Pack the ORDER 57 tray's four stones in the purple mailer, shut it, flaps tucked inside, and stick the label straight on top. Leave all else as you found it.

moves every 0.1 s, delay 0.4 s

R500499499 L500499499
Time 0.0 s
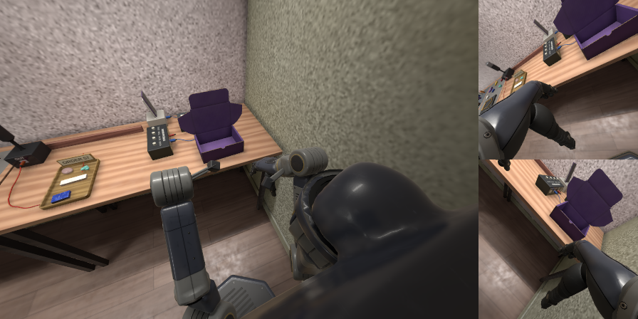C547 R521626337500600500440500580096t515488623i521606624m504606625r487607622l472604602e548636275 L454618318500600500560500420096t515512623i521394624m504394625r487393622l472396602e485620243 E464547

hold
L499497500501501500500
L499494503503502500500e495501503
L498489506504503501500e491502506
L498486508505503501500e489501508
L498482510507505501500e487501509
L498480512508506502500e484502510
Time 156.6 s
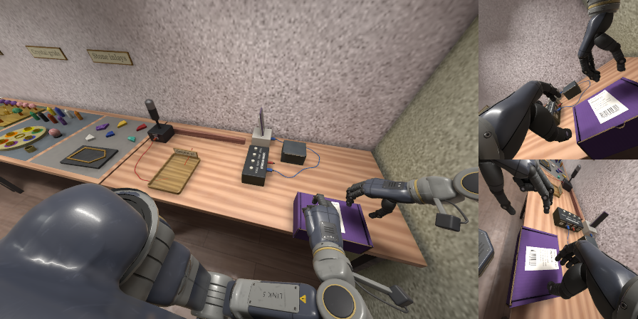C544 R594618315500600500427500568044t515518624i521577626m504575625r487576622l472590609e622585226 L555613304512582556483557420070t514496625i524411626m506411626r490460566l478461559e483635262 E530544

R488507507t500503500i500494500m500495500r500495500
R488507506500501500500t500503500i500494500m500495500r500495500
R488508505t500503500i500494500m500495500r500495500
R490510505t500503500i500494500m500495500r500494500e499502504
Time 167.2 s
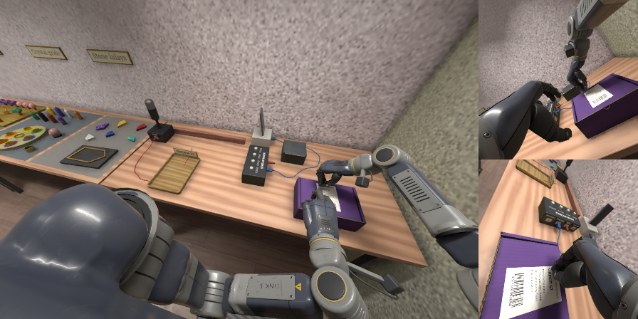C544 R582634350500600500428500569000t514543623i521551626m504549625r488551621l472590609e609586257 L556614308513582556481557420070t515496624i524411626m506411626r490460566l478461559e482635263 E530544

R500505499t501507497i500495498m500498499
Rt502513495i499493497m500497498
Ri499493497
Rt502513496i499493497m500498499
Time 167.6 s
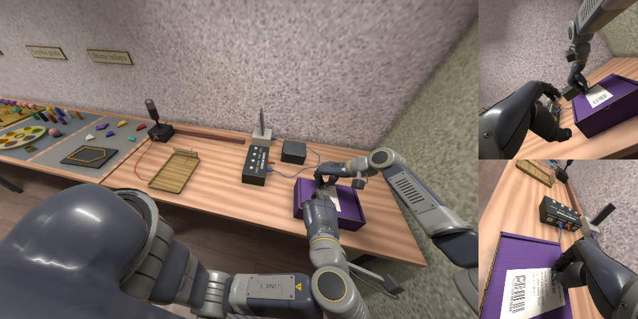C544 R582635350500600501428499569000t514541624i521551625m505549625r488551621l472590609e609587258 L556613309514582556481558420070t515496624i524411626m506411626r490460566l478461559e482635263 E530544

R500498498
R500487498
R502477496t502507498i499496499m500501500r499504501
R507472490t501489502i500512502m499513502r499513502
R512475483t501469502i502532502m499531502r498530502l500501500e512490487
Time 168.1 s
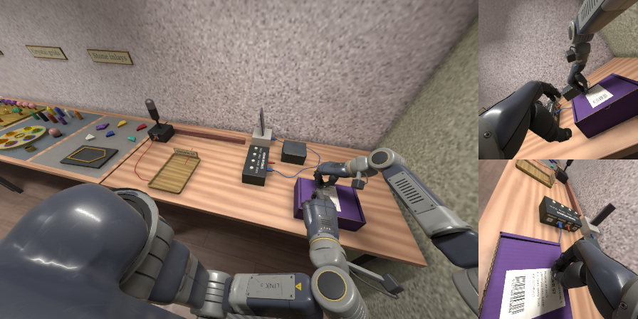C544 R582635350499600501428499569000t514543623i521550625m504549624r488551621l472590609e609587258 L556614309514582556481557420070t515496624i524411626m506411626r490460566l478461559e482635263 E530544

R517481478t501465502i500534500m500533501r500534500e514492482
R520486476t500471499i499522498m500522499r499524499e513496479
R521487475i498512497m500513498r501512498e512497478
R520487475i499506499
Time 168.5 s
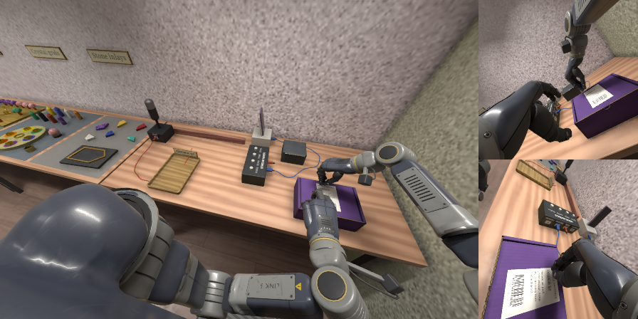C544 R584626347500600501428499569002t515539624i522556627m504557626r487559623l472590609e612583254 L556613308514582556481557420070t515496624i524411626m506411626r490460566l478461559e482635263 E530544

R520487474r501502499
R520487475i500501500
R520487475
R519487475e507496480
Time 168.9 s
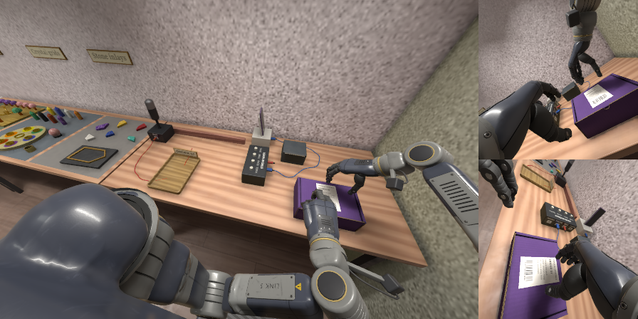C544 R593620337500600501428499569066t515506624i521587625m504587626r487588622l472590609e618581244 L556613309514582556481557420070t515496624i524411626m506411626r490460566l478461559e482635263 E530544

R519488476e507493481
R513491483
R505496492
hold
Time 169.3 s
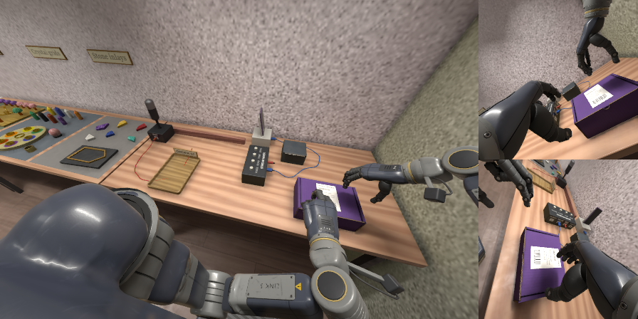C544 R603615326500600501428499569070t515505624i521589625m504589625r487590621l472590609e622581234 L556613309513582556481557420070t515496624i524411626m506411626r490460566l478461559e482635263 E530544

R499499500
hold
hold
hold
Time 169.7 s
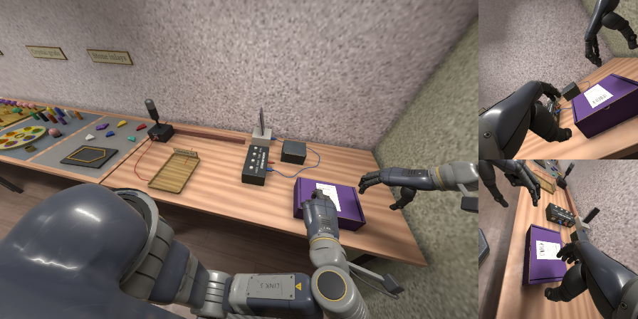C544 R608612320500600501428499569070t515504624i521589625m504589625r487590621l472590609e623579231 L556613309513582556481557420070t515496624i524411626m506411626r490460566l478461559e482635263 E530544

hold
hold
hold
hold
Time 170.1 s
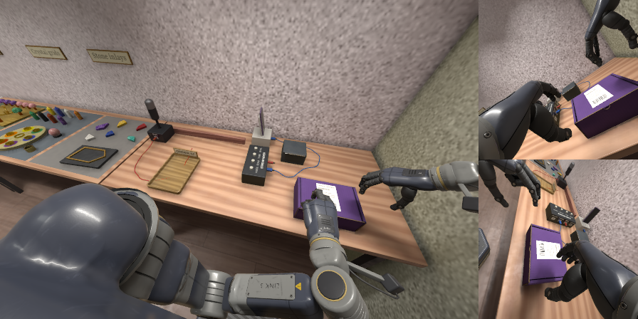C544 R608611320500600500428500569070t515504624i521589625m504589625r487590621l472590609e623579231 L556613309513582556481557420070t515496624i524411626m506411626r490460566l478461559e482635263 E530544

hold
hold
hold
hold
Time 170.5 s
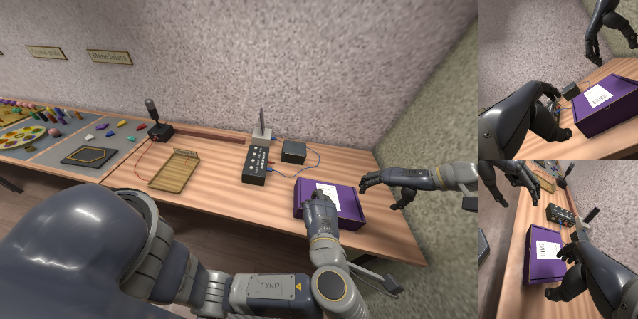C544 R608611320500600500428500569070t515504624i521589625m504589625r487590621l472590609e623579231 L556613309513582556481557420070t515496624i524411626m506411626r490460566l478461559e482635263 E530544

hold
hold
hold
hold
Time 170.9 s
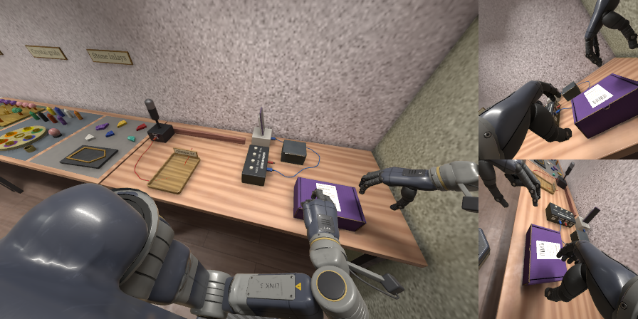C544 R608611320500600500428500569070t515504624i521589625m504589625r487590621l472590609e623579231 L556613309513582556481557420070t515496624i524411626m506411626r490460566l478461559e482635263 E530544

done
